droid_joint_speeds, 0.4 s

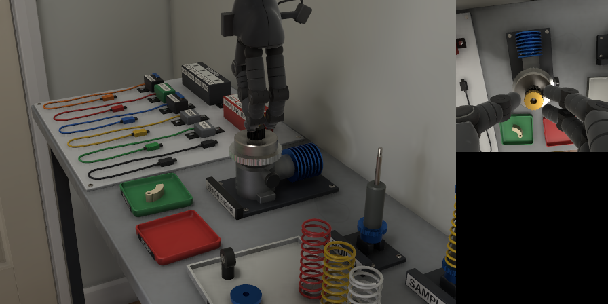R joints 141 -8 -114 101 -48 43 -75, 571 283 146, 1 1 -100, 17 -99 -1, 30, tips 0 -27 177, 15 25 178, -15 26 178. Torso joints 453. Camera 421 -615 529, 11 89 -45, 99 -12 -1

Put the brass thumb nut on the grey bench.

[-0.21, 0.06, 0.24, -0.05, -0.42, -0.12, 1.78, 0.80, 0.000, 0.000, 0.000, 0.000, 0.000, 0.000, 0.000, 0.000, 0.000, 0.000]
